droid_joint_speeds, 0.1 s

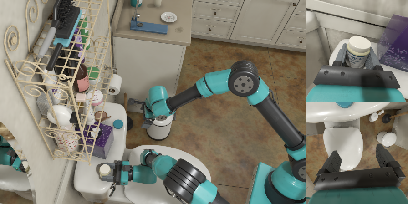R joints -7 49 92 -34 30 5, 747 -181 375, 25 8 -96, 46 -88 5, 94. L joints -13 67 90 35 -79 -32, 782 148 352, 92 40 0, 40 -92 0, 47. Camera 471 542 1560, 19 -56 -81, -91 -42 8

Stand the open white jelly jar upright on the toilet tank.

[0.00, 0.00, -0.01, 0.00, 0.00, 0.00, 0.00, 0.01, 0.04, -0.02, -0.02, -0.02, 0.02, 0.60]
